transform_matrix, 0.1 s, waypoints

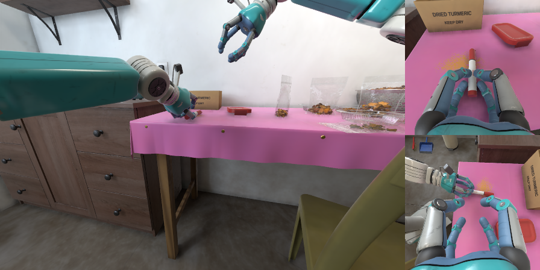R 517 -367 209, 44 49 -75, 16 -87 -47, 42, tips 0 -28 123, 28 0 123, 0 28 123, -28 0 123. L 593 -271 34, 56 -73 -39, -39 -65 65, 21, tips 0 12 122, 11 0 123, 0 -22 122, -22 0 122. Camera 160 -50 92, 80 -51 -30, -54 -84 0
right matrix: 0.881 0.164 0.443 0.517 -0.086 -0.867 0.491 -0.367 0.465 -0.470 -0.750 0.209; gripper: 0.042; thumb: 0.000 -0.028 0.123; index: 0.028 0.000 0.123; middle: 0.000 0.028 0.123; ring: -0.028 0.000 0.123
left matrix: 0.726 -0.393 0.564 0.593 0.211 -0.654 -0.727 -0.271 0.654 0.647 -0.392 0.034; gripper: 0.021; thumb: 0.000 0.012 0.122; index: 0.011 0.000 0.123; middle: 0.000 -0.022 0.122; ring: -0.022 0.000 0.122

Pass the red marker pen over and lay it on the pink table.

right matrix: 0.881 0.164 0.443 0.517 -0.086 -0.867 0.491 -0.367 0.465 -0.471 -0.750 0.209; gripper: 0.043; index: 0.027 0.000 0.123
left matrix: 0.726 -0.393 0.564 0.588 0.211 -0.654 -0.727 -0.264 0.654 0.647 -0.392 0.056; gripper: 0.046; thumb: 0.000 0.025 0.123; index: 0.026 0.000 0.123; middle: 0.000 -0.033 0.123; ring: -0.033 0.000 0.123
